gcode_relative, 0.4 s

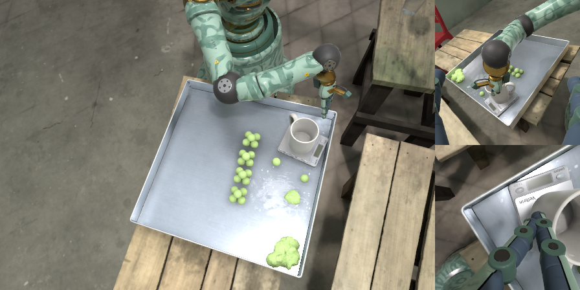R 507 10 146, 35 3 -93, 32 -94 9, 0, tips 0 17 93, 0 23 104. L 406 183 411, -1 -96 -28, -94 10 -33, 83, tips 0 50 96, 0 -49 97. Camera 801 -388 982, -39 8 -92, 45 89 -11

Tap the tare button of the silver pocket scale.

T1 G91 G1 X4.9 Y-0.2 Z-18.2
T1 M100 (thumb) 0.0 -1.9 0.6
T1 M100 (index) 0.0 -2.8 -0.6
